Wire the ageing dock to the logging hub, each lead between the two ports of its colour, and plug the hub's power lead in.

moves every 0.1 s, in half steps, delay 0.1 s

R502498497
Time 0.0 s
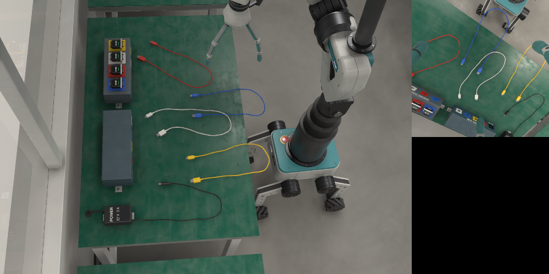C563 R537803482500600500512500401175t500404700i583548700m417548700e565735566

R502494497t500506500i495497500m505497500
R502490497t500512500i490494500m510494500
R503490500t500512500i490494500m510494500
R503492500t500511500i491495500m509495500
Rt500511500i490495500m510495500
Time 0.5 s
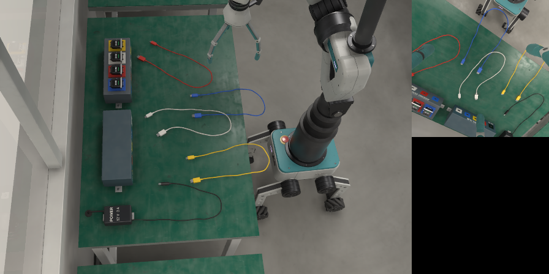C563 R537802482500600500512500401157t500415700i574542700m426542700e565735566

R502496497t500511500i491495500m509495500
Rt500511500i491495500m509495500
Rt500511500i491494500m509494500
Rt500511500i491494500m509494500
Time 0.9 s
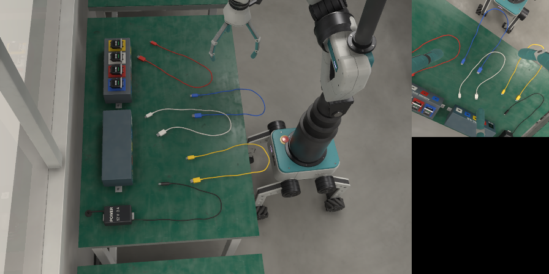C563 R537801482500600500512500401127t500431700i561535700m439535700e565735566

Rt500511500i490494500m510494500
Rt500511500i490495500m510495500
R505496496t500511500i490495500m510495500
Rt500512500i490494500m510494500
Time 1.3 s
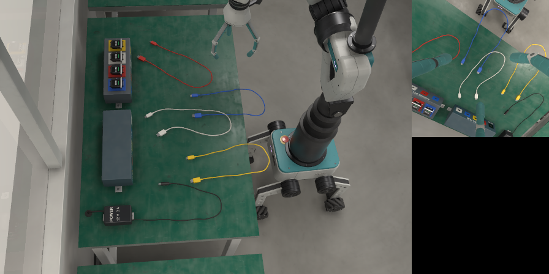C563 R537801482500600500512500401101t500444700i550529700m450529700e565735566

Rt500512500i490494500m510494500
Rt500512500i490494500m510494500
Rt500512500i490494500m510494500
Rt500505500i490494500m510494500
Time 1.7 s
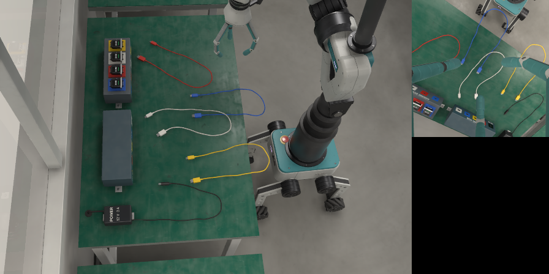C563 R537801482500600500512500401071t500460700i537522700m463522700e565735566

Rt500505500i495497500m505497500
Rt500503499i498499499m502499499
Rt500510498i491495498m509495498
R502500497t500501500i499499500m501499500
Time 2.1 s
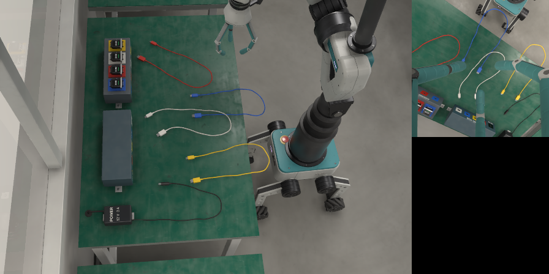C563 R537801482500600500512500401052t500469699i529516699m471516699e565735566

Rt500498501e499496504
Re499492504
Ri501501500m499501500e499486504
Re499482504
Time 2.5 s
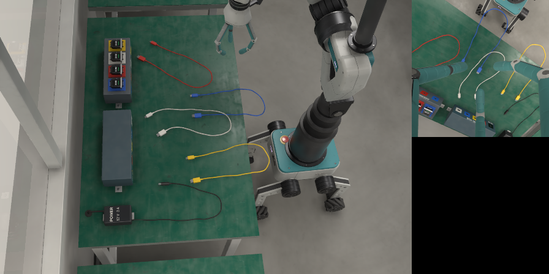C563 R537801482500600500512500401050t500469700i527515700m473515700e566734566

R501500498e499478504
Re499474504
Re499472504
Re498470503
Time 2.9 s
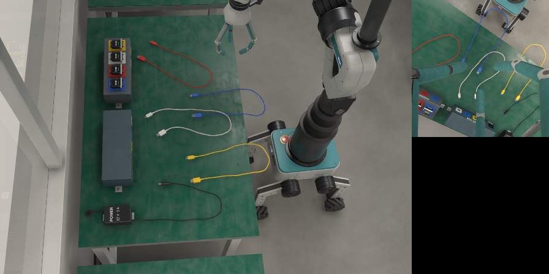C563 R537801482500600500512500401050t500469700i527516699m473516699e566730566

Re496468505
R501500498e496464505
Re495462504
Re495460504
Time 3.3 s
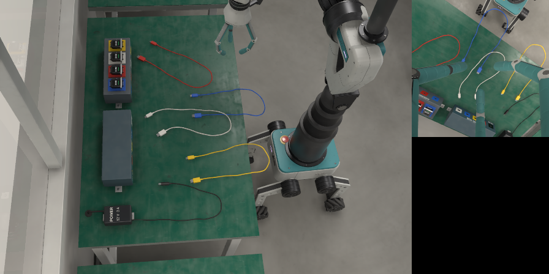C563 R537801482500600500512500401050t500469700i527516699m473516699e565725566

Re493460502
Re493460502
Re492462501
Re492462501
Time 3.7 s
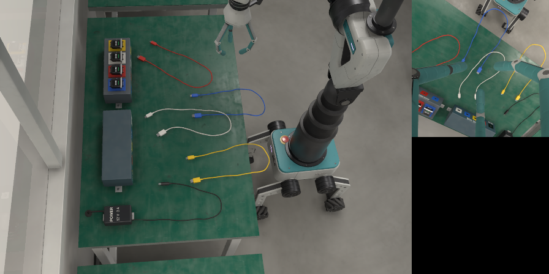C563 R537801482500600500512500401050t500469700i527516699m473516699e564716565

Re492462501
R504498498e490464500
Re490464500
Re489466501
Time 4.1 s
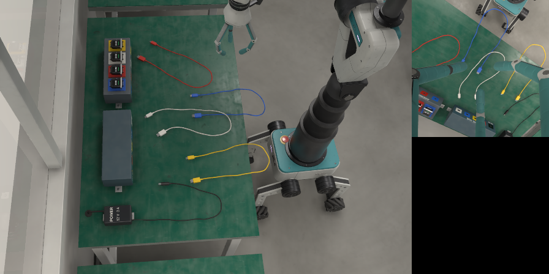C563 R537801482500600500512500401050t500469700i527516699m473516699e563710564

Re490470500
R502496497e492474501
Re492480501
hold
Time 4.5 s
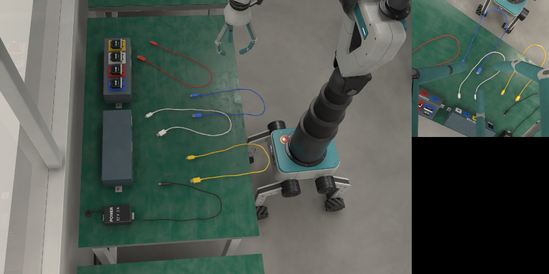C563 R538802482500600500512500401050t500469700i527516699m473516699e562706564

Re495488504
R503496500
hold
hold
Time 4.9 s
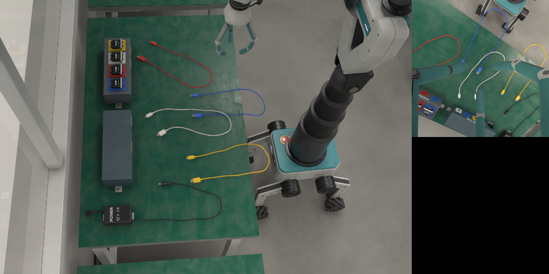C563 R537801482500600500512500401050t500469700i527516699m473516699e561703563

hold
hold
B500502505
B501507517
R502498494 B503513532
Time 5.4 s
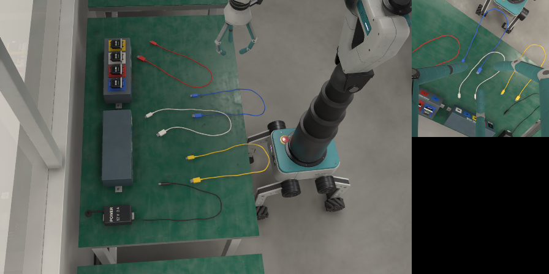C563 R538801481500600500513500401050t500469700i527516699m473516699e559703561

B504520547
B504525558
B504528566
B504528569
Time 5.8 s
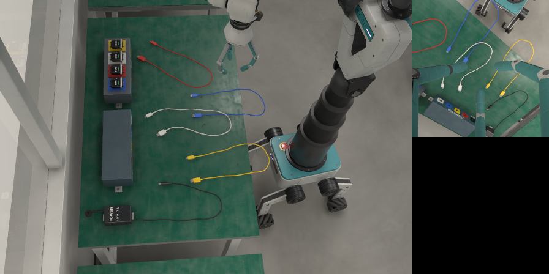C563 R538801460501600500525499403050t500469700i527516699m473516699e550703542

B504527568
B504525563
B504521553
B503515540
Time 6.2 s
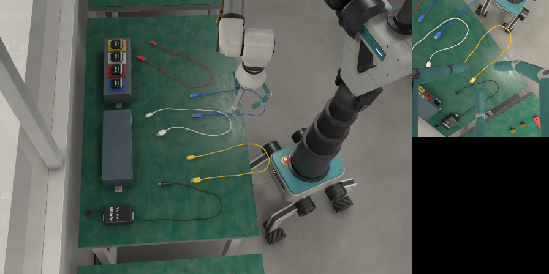C563 R545801425500600500544500410050t500469700i527516699m473516699e540703510

B502509524
hold
hold
B500500500
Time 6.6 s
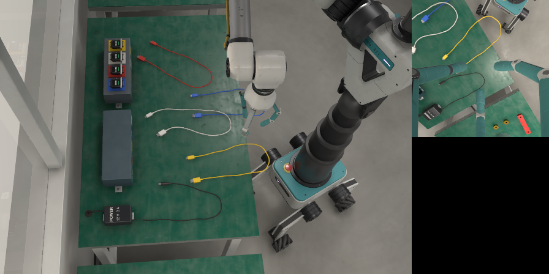C563 R550801413500600500552500414050t500469700i527516699m473516699e537703498

hold
R508500493498498499500
R514502485498494496500
R521504483493490492500e492514501
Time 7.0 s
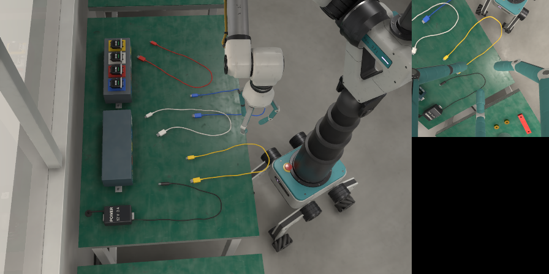C563 R549801414501600500552499414050t500469700i527516699m473516699e537703498

R524508478491484488500e488518506
R530510475487480485500e484524511
R536510470482476481500e481530511
R542510462477472480500e479536514
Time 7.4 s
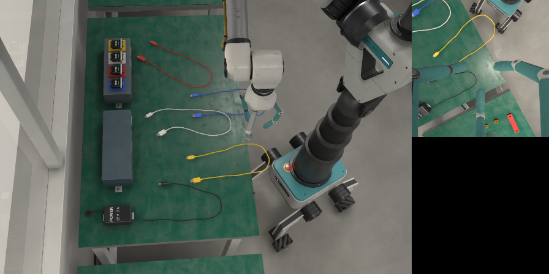C563 R553803410506600496558493419050t500469700i527516699m473516699e536705498

R547508455472470478500e478540516
R549506449468468476500e475546516
R550502445463466476500e473552519
R549498439457464477500e471558521
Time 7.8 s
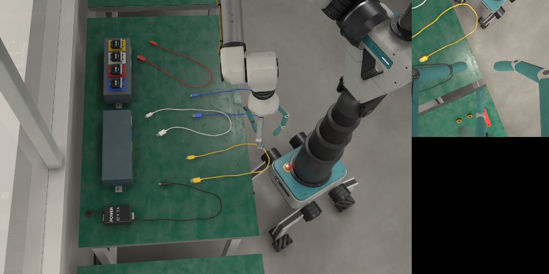C563 R560804403520597485568475431050t500469700i527516699m473516699e533710499

R547492435452464478500e470562525
R540486432446466478500e472566526
R532482429441470482500e472570529
R521478427437474487500e473576532
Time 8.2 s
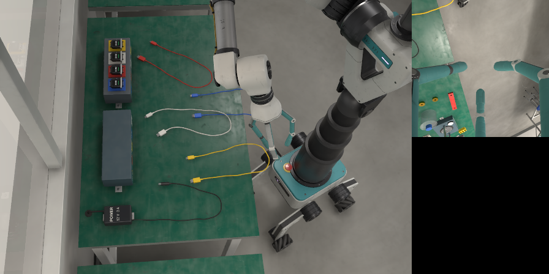C563 R569803391538586465575449458050t500469700i527516699m473516699e527722502

R508474428433478491500e476580532
R492472428431484497500e478582536
R475474430429492503500e481586541
R457476434430500509500e484588543
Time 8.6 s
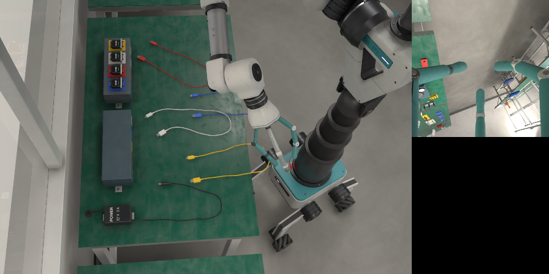C563 R571798379547569446575436484050t500469700i527516699m473516699e525730505

R437484441434506517500e487588546
R417492451439514524500e493586545
R401506461446520531500e496588548
R400514473452524539500e498586549
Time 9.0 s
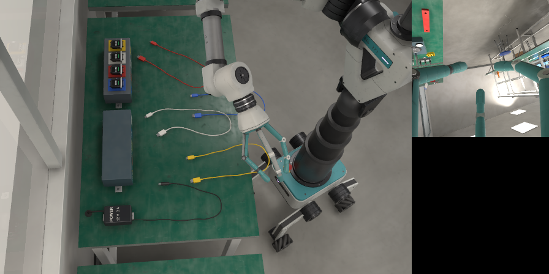C563 R562794368543548424580440507050t500469700i527516699m473516699e522743511

R411518484458522548500e503586545
R425522495464520556500e507582546
R436526504471520561500e510580543
R451536508478516561500e511580539
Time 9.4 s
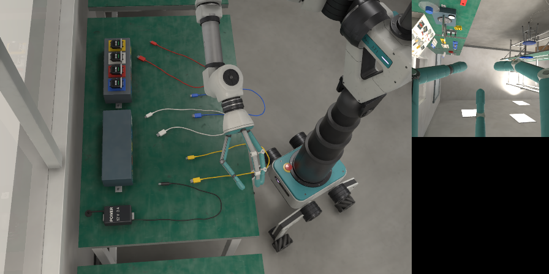C563 R544796363521534408594466509050t500469700i527516699m473516699e523758519

R464542510486514560500e513582533
R473550512495512559500e514580528
R478558518500510558500e518580526
R482566524509510557500e519578527
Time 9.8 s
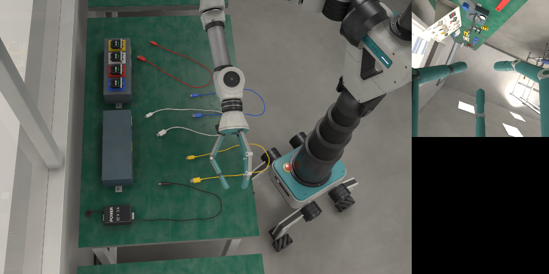C563 R537801364506530405600494504050t500469700i527516699m473516699e524767522

R484570531513508555500e522576527
R486574537518506555500e525572527
R469578547526508551500e526562532
R412582568537524541500e523540538
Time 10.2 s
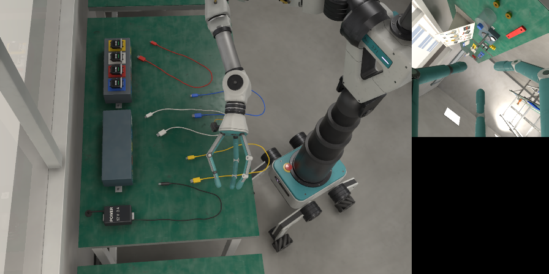C563 R532814370490536407596528500050t500469700i527516699m473516699e528781526

R356590598550540531500e521520541
R330596629560548521500e519504545
R339596653566546513500e519498545
R364594666568540507500e517494543
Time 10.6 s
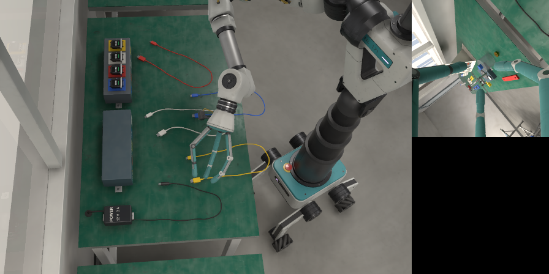C563 R512828383469551420590543493050t500469700i527516699m473516699e530783531

R395588672568534500500e516496538
R422578670566528496500e514492534
R448568662563522490500e512492530
R468558652560516488500e510492526
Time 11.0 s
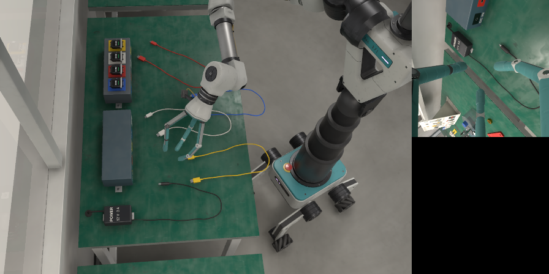C563 R492844412455574451587548492050t500469700i527516699m473516699e533783537

R485546637554510486500e510494523
R497538624547506485500e512494524
R505528608539504485500e510494520
R510522591534502486500e509496517
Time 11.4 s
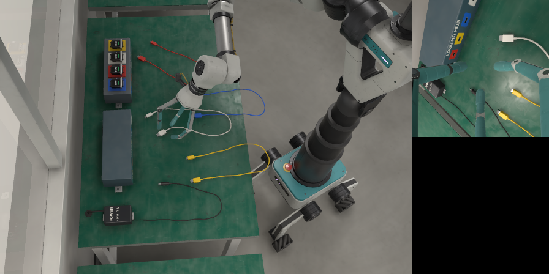C563 R487854437458588478590543500050t500469700i527516699m473516699e534782542

R509514573528502486500
R510510556523502490500
R507504536516500492500
R507500520
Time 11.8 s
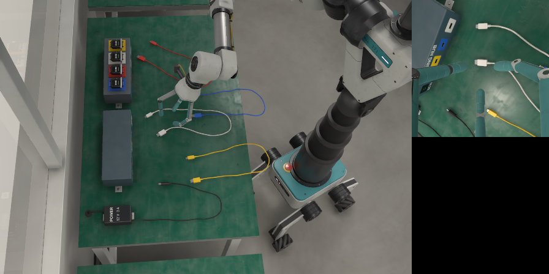C563 R489858451464593494593536506050t500469700i527516699m473516699e536781544

R504498508504500498500
R503498502
hold
hold
R500504497502496497500
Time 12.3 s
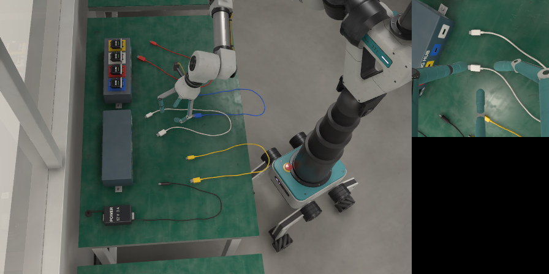C563 R489858454466594497594534507050t500469700i527516699m473516699e535781544

R496510492503490492500
R491516488504482488500
R488520486506474482500
R485524483507470481500
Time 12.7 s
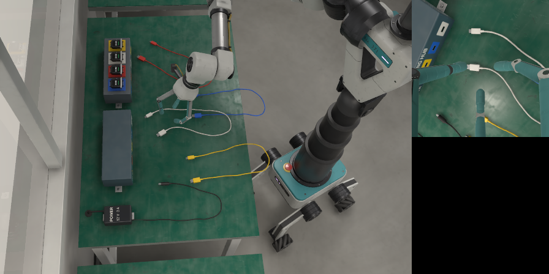C563 R489860453469595497594531512050t500469700i527516699m473516699e535781542

R485524483510466477500
R485524483510464477500
R485524486511464476500
R487524485510464475500
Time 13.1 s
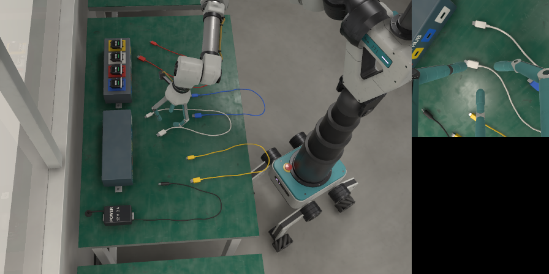C563 R486865450483599498593517532050t500469700i527516699m473516699e531781536

R487524485510464475500
R485526483510464475500
R487528485511464476500
R488526486509468479500
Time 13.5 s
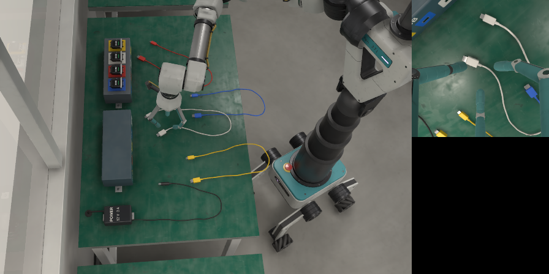C563 R485869449496600501587503548050t500469700i527516699m473516699e529782529

R490524487509472482500
R495522491505478486500
R498518493505484491500
R501510496502490494500
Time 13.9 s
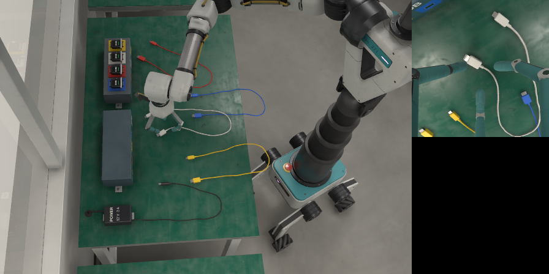C563 R483874447507600507577491563050t500469700i527516699m473516699e526784519

R501504498
hold
hold
hold
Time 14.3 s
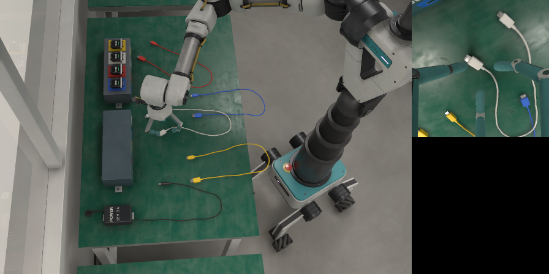C563 R483875447509599507575489565050t500469700i527516699m473516699e526784517

R502502504500504500500
R502508507500506500500
R502514507500512500500
R504520505500516500500
R503522502500516500500
